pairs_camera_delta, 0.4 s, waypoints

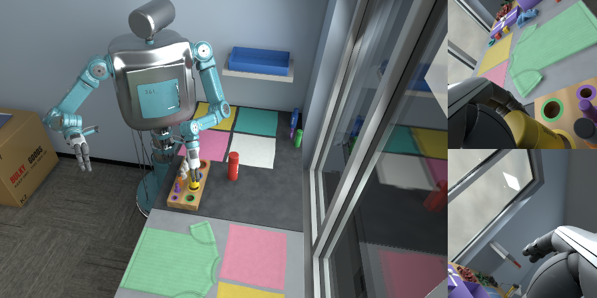R -482 65 1108, 32 95 -3, 31 -14 -94, 96, tips 15 -12 123, 21 106 124, 4 106 125. L -141 122 1443, -3 73 69, -30 -66 69, 39, tips 15 -19 124, 21 -73 125, 5 -73 125. Base. Camera 1193, 2 -73 -68

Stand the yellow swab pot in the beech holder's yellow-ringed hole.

R: position x=+0 y=+0 z=+0 thumb thumb_x=+0 thumb_y=+0 thumb_z=+0 index index_x=+0 index_y=+0 index_z=+0 | L: position x=-2 y=+4 z=+4 rotation rx=+0.2 ry=+0.1 rz=+0.4 grip=-14 thumb thumb_x=+0 thumb_y=-15 thumb_z=-3 index index_x=+0 index_y=+10 index_z=-2 middle middle_x=+0 middle_y=+6 middle_z=-2 | base forward=+0 left=+0 turn_left=+0.0
